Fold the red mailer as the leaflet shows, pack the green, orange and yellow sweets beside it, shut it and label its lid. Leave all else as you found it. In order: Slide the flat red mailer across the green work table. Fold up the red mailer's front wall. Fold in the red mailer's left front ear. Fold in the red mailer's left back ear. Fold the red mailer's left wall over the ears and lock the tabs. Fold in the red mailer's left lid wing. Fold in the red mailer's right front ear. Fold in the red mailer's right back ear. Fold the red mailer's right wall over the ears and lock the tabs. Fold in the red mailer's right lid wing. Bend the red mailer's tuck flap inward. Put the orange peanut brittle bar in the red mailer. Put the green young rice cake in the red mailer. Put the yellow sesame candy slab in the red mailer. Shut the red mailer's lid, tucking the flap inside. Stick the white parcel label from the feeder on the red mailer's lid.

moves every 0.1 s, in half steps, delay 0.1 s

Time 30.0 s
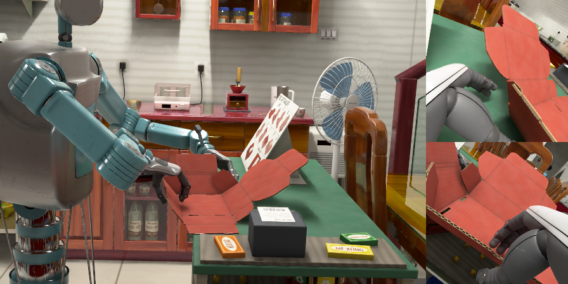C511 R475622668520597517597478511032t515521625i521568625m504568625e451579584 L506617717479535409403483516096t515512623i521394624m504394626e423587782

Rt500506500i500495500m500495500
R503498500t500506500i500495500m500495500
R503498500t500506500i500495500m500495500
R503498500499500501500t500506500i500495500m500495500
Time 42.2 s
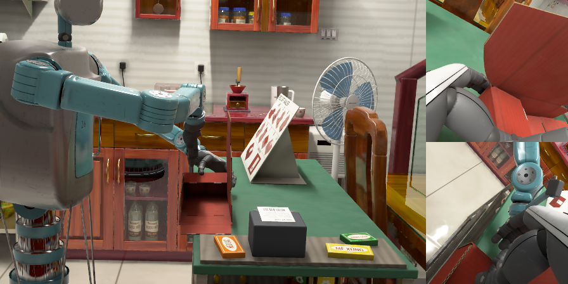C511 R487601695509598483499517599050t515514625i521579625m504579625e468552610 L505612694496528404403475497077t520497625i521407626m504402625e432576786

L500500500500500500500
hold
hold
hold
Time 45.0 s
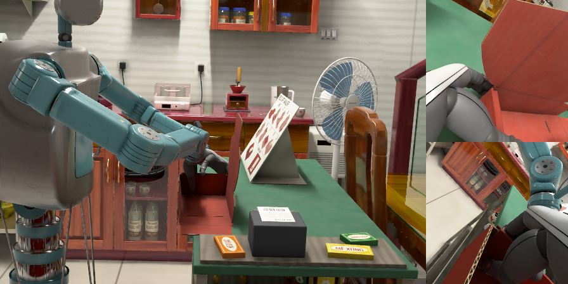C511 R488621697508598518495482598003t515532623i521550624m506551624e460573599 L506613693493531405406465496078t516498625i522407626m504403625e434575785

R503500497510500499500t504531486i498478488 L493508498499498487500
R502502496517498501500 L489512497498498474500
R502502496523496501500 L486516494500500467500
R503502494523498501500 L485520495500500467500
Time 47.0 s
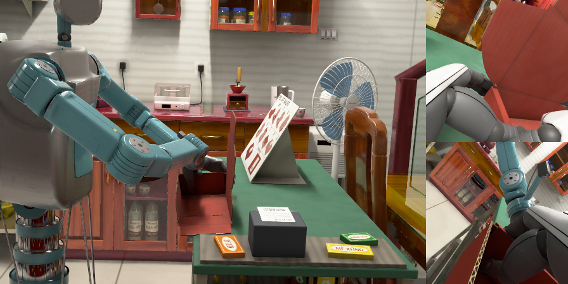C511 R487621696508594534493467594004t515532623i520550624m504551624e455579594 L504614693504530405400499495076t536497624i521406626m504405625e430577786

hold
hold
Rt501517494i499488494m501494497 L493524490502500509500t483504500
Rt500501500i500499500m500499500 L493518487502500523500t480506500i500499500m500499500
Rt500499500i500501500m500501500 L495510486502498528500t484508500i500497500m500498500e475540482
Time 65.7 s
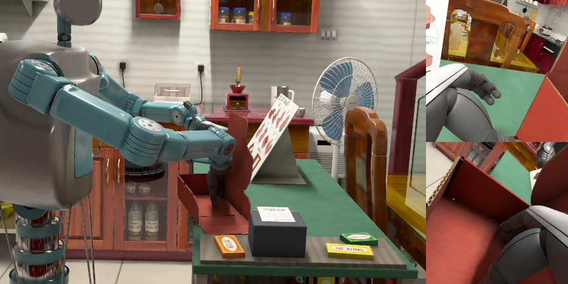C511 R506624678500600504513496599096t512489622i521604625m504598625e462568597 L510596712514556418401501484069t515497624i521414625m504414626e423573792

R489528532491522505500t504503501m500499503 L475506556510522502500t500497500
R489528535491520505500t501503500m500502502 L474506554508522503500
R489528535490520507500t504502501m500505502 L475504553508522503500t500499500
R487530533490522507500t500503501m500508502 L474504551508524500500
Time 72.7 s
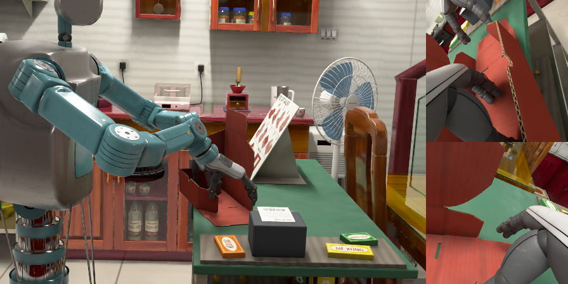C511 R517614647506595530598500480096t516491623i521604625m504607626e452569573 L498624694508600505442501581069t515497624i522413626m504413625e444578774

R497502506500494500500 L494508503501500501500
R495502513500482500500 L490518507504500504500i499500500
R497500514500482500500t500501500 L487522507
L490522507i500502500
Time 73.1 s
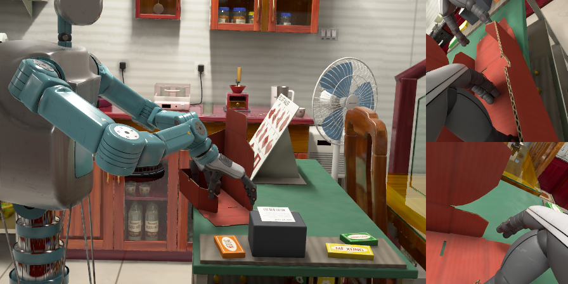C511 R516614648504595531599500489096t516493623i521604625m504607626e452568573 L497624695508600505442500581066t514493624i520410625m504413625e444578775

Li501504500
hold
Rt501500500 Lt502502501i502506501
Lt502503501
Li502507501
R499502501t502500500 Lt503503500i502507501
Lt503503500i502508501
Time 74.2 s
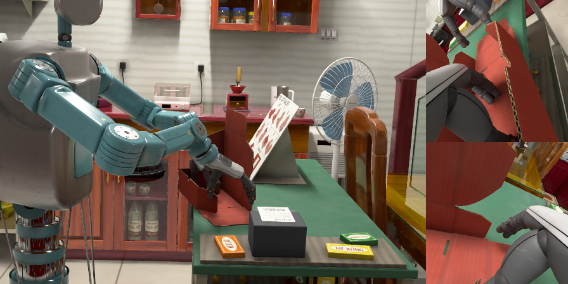C511 R516614649503595531599500490096t516494623i521604625m504607626e452568573 L497624695508600505442501581067t515494625i521411626m504413625e444578775

R499502501500496500500t499511503i500495501m500495500
R487502504500486500500t499510502i500490501m500490500 Li501508500
R479502506500480500500t499508501i500489500m500489500
R476504506500476500500m500489500
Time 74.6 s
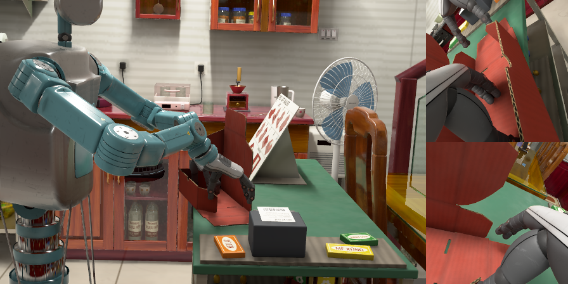C511 R514614649502595531600500494086t516500625i521599626m505602626e451568572 L497624695508600505442501581067t515495625i521412625m504413625e444578775

R476504509500476500500t500501499i500500499m500496500 Lt502500500
R475502512499478501500i500498500m500496500 Li501507501
R478502520497484503500t500504500i500496500m500499499 Lt502499500
R485500531494490500500t499500500i500499500m500499500
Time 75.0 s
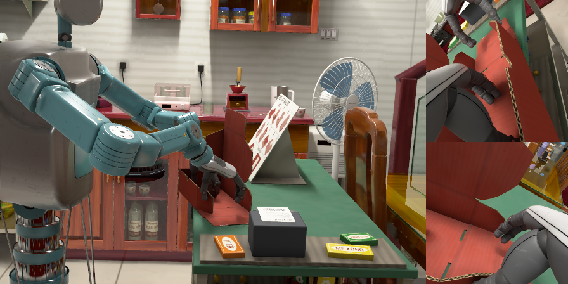C511 R509615651497595530599500511075t515503624i521593625m505593626e450567569 L497624694508600505442501581068t515496624i521413625m504413625e444578775

R487500539493494498500t500499500i500499500m500498500
R490500542492496500500e523498533
R490500542492496500500e524496535 Lt501498499
R490500542490498498500
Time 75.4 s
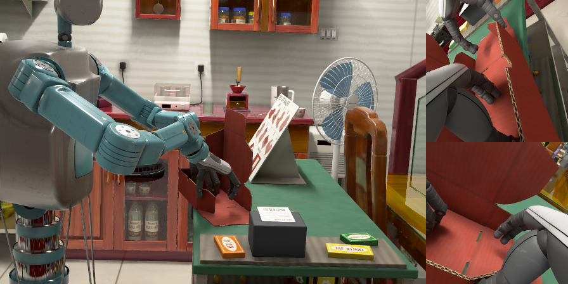C511 R505615658495597525599500517072t513503624i521590625m505591625e453567574 L497624694508600504442501581067t515495624i521413626m504413625e444578775

R490502545492498500500t505500501 Lt501497500
R490502548493498498500t507500501 Lt499499500i501500500
R491502541493498498500t509501501 Lt499500501i501496501
R495500524t511503501 Li501493501
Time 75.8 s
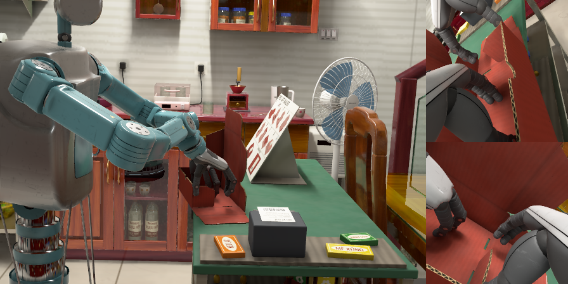C511 R502615667496598518598500520075t509500624i521590625m505590625e458568584 L497624695508600504442501581060t516493624i521423625m504413625e443578775

Rt512504501 Li501490501
Rt512505501 Li502488501
Rt511505501 Li502486500
Rt512506501 Li502484500
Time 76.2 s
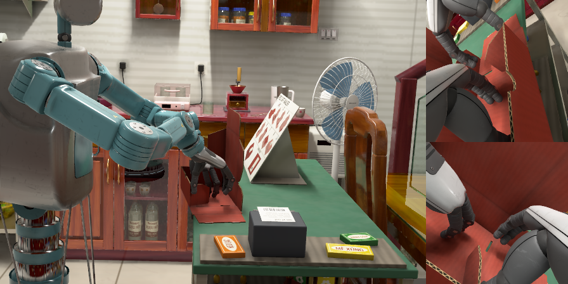C511 R502615668496599516598500521075t512501624i521590625m505590625e458568584 L497624695508600505442501581061t515494625i521423625m504413625e443578775

Li502483500
Rt512506500 Li502481500
Rt512506500 Lt500501500i503480500
R503502506 Li503478499
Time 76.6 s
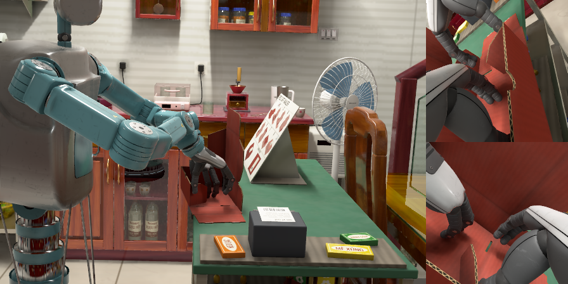C511 R502614668496599516598500521071t515505625i521590625m505590625e458568584 L496624695508600505442501581061t515493625i521421625m504413625e443578775

Rt506500500 Li503478498
Rt503498500 Li502481498
R501504499t500497500 Li501493498
R502502482503506500500t498496500 Li499503500
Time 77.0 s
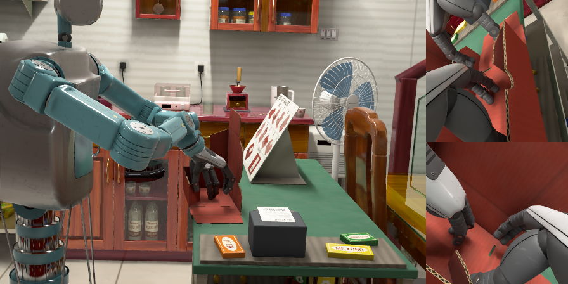C511 R502614669496598517598500520067t523508625i521590625m505590625e458568585 L496624695507600506442499582074t514495624i523400624m504414624e444578775

R506502456507512502500t496496500 Lt502498500i498512501m500498501
R510502440508516500500t495495500 Li498513502
R511502435508516500500t495497500e472496447 Li498514502m500498502
R515500440510516502500t495499500e475492452 L497512506t503497501i499515502
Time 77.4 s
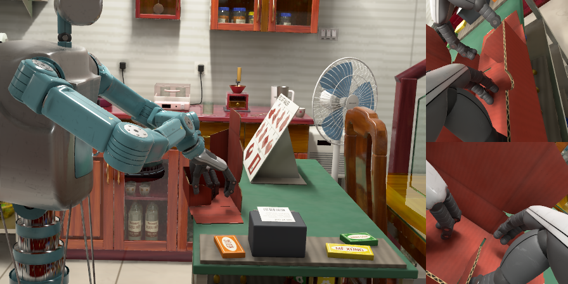C511 R503615661497598521599500513071t520504625i521590625m505590625e455569578 L496624695507600506442499582073t514496624i522402624m504414624e444578775

R525498447510516502500 L500498506i499515501
R529498452508516500500 L501488504t502497500i499514501m501497501
R527496453508516500500 L503476503t500499500i500510500
R518496467507512499500 L501478501t499501499i500499500m500500499
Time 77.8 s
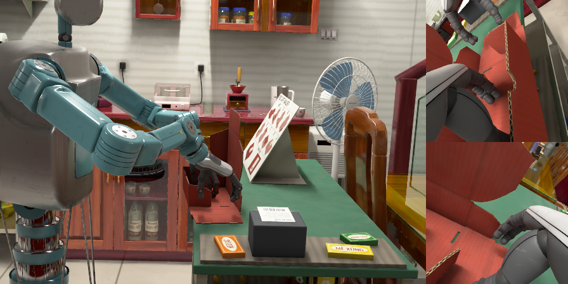C511 R508614650499596528600500501072t515503625i521590625m505590625e450567570 L496623695506600506442499581064t516493625i521417625m504412626e444577775

R509500486 L500490500i501495500
Lt499501500i500493500
Lm500501500
Li500498500
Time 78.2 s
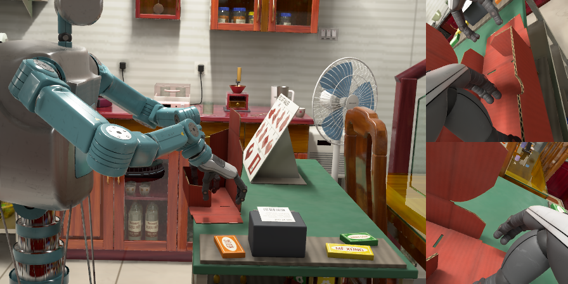C511 R510614645501595531600500496072t515503625i521590625m505590625e448567567 L496620695506600507442498581065t516494624i521415626m504412625e445576775

hold
R500500500 L500500500
L497498500
hold
hold
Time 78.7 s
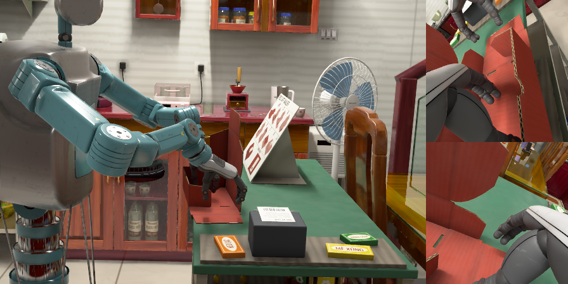C511 R510614645501595531600500496072t515503625i521590625m505590625e449567567 L496620695506600507442498581066t515494624i521413626m504413625e445576775

L503502503t500501500i500499500m500499500
L512504513499494499500t500506500i500494500m500493500
L524506526496486496500t500512500i500488500m500488500
L530508532496482493500
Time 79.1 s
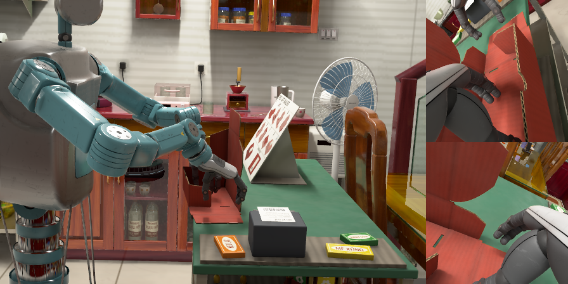C511 R510614645501595531600500496072t515503625i521590625m505590625e449567567 L498620697507600506440499580072t515497625i521409626m504409626e445576776

L527510529496484493500
L518516519496490496500
L505522506
L500526500
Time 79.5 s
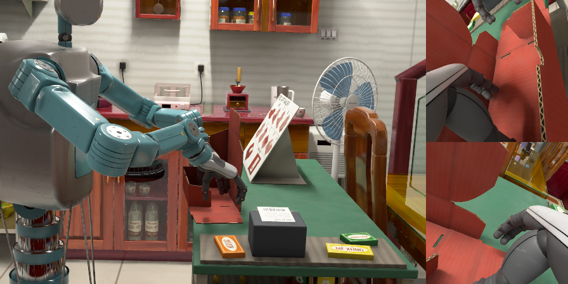C511 R510614645501595531600500496072t515503625i521590625m505590625e448567567 L503624702510599504432504573090t515506624i521401626m504401625e441577778

L499526499501502499500
L494526500500506500500
L490524501500510500500t501497501
L486522502499512499500t502496501
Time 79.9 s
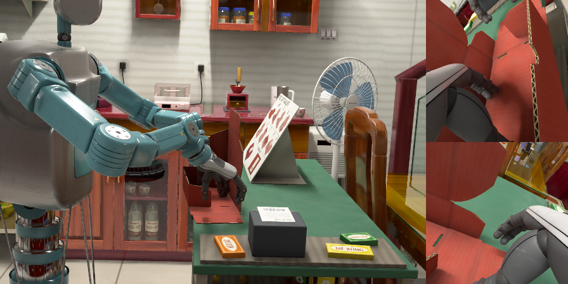C511 R510614645501595531600500496072t515503625i521590625m505590625e448567567 L502624701510599504434503575093t513509624i521401626m504401625e442578777

L484522501497514500500t503495501
L486522499497514500500
L487520498496514498500t504493502
L489520500t505493502
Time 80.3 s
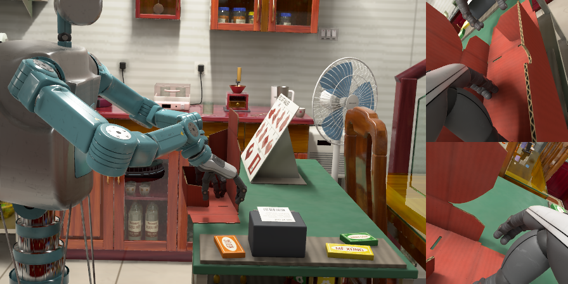C511 R510614645501595531600500496072t515503625i521590625m505590625e448567567 L500624700511599504442503582093t512509623i521401626m504401625e442576778

Lt506492502
L494522503497502500500t507492502
Lt507491502
Lt508491502
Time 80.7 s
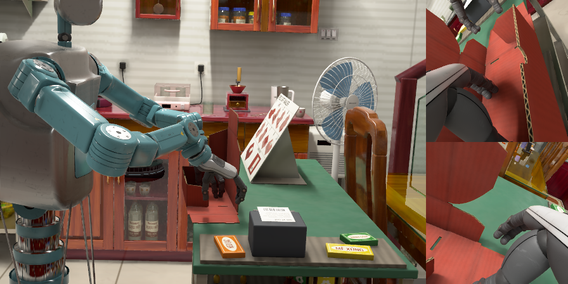C511 R510614645501595531600500496072t515503625i521590625m505590625e448567567 L500624700511599504444502583093t512508623i521400625m504400625e442576778

R504502502t500502500i500498500m500497500 Lt508490502i501501500
R522506504508502500500t500504500i500495500m500495500
R541510509516504499500 Lt509489503
R540510520513500499500t500504500i500495500m499495500
R527508532506496500500t500504500i500496500 Lt510488503
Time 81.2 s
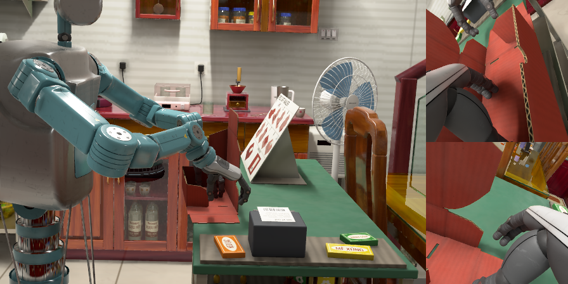C511 R516615647502593537600500495064t515506625i521586625m505586625e449569570 L500624700511599505444502583093t513508624i521400625m504400625e442576778

R513502537503496500500t500504500m500497500
R499502534500496500500t500502500e513498520 Lt510487502
R482502519t500511499i500492499m500495499 Lt510487502m500501500
R472504505497498500500t500502500i500498500m500499500 Lt511487502
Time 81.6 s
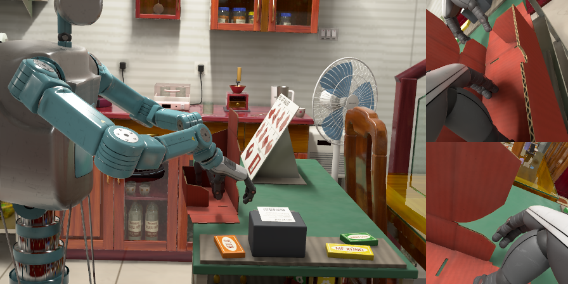C511 R517615654500592539600500498058t515510625i521582625m504583626e452569574 L500624700511599505444502583092t513508624i521400625m504400625e442576778

R465504497496498501500i500501500m500501500
R465502500496498501500t500496500i500504500 Lt511486502
R463502501494498500500i500503500 Li500502500
R465502503494498500500 Lm500501500
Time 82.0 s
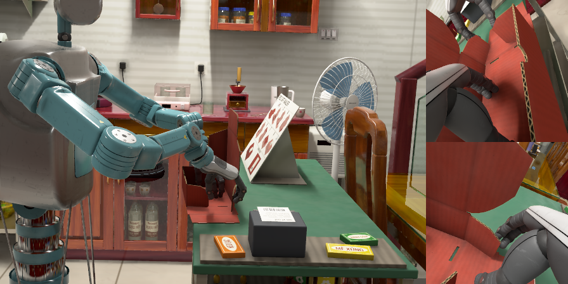C511 R510615654500593537600500499055t515513624i521583625m504582625e450570572 L500624701511599505444502583092t514507624i522400625m504400625e442576778

R480502502 Lt512485502i499502500
R493504501499500501500i499498500 Lm500501500
Ri499497500
Ri499496500 Li499501501
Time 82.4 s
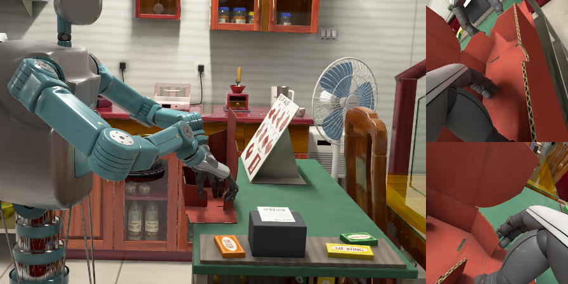C511 R506616654500594534600500500058t515511624i521585625m504583625e449571571 L500624701511599505445502583091t514507624i521401625m504401625e442576778

R500502503t500502500i500499500m500498500 Lt512485503
R491500511496498501500t500507500i500496500 Lt512484503
R481500520490494501500t501515498i500491499m500495499
R479500530489492500500t501523497i500485499m500493499 Lm500499500
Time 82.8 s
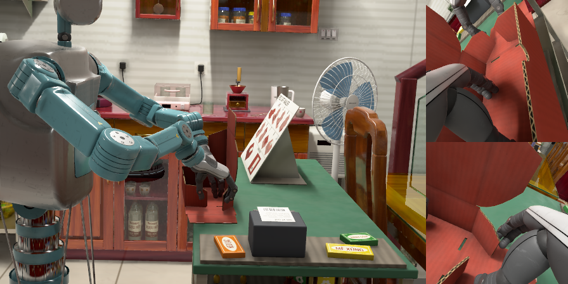C511 R504616656500595532600500501052t515515624i521584625m504581625e450571573 L500624701511599505445502583090t515507624i521401626m504401625e442576778

R483500535490490501500t500496500i500498500m499500500 Lt512484502
R487500536492490500500m500503501e521494529
R493500537494492500500i501505501m500504501
R499500537494494500500i501504501
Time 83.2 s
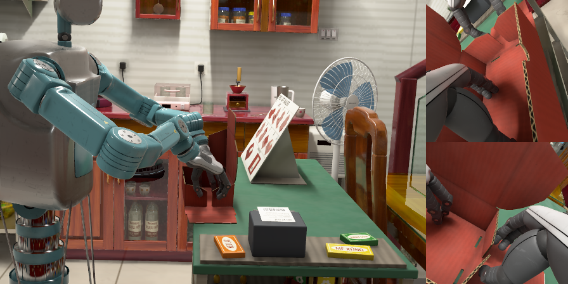C511 R500616661498597526600500507043t515520624i521578625m504579625e453571577 L500624701510599505445502583090t515506624i521401626m504401625e442576778

R500500538494496500500t500496501 Li500501500
R501500540496498501500
R501500540496498501500t501497501
R503500541496498498500 Lt512485502
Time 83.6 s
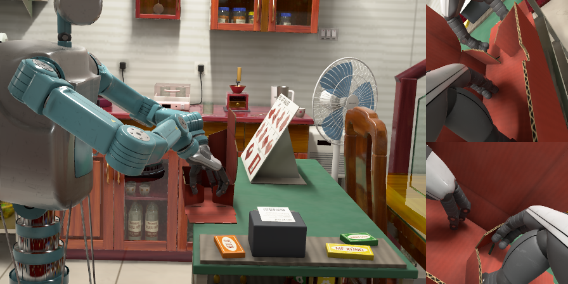C511 R500616669498598522600500510053t514513625i521582626m504580626e457571585 L500624701510599505445502583091t515506624i521401626m504400625e442576778

R504500537496500498500t502499500
R505500523
Ri500500499
R503502500t501500499i500499499 Li500501500
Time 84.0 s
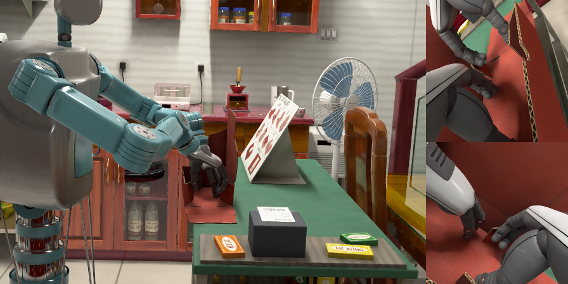C511 R500615676498598519599500510054t515512625i521581626m504580626e459571592 L500624701510599505445502583091t515506624i521401625m504400625e442576778

hold
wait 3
R503502497
hold
R503502500
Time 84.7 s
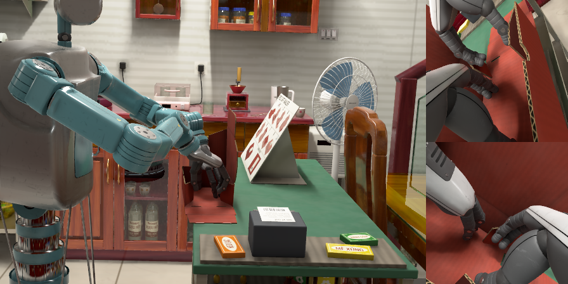C511 R500615676498598519599500510052t516513624i521580625m504580626e459571592 L500624701510599505445501583091t515506624i521401625m504400625e442576778

hold
Rt500500501
Rt500499501i500502501m500501500 Li499501500
Rt500493501i500509501m500507500
R503502500t500485500i500516500m500512500 Lt512486502
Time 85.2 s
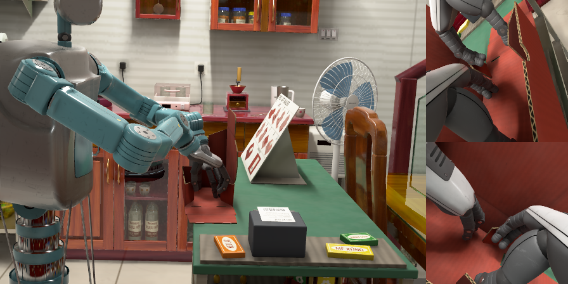C511 R500615676498598519599500510055t515512625i521582626m504582626e459571592 L500624701510599505445501583091t515506624i521401625m504400625e442576778

Rt500482499i500518499m500514500
Rt500484498i500508499m500512499
Rt500489498i500501500m500509499
Rt500492498i500499500
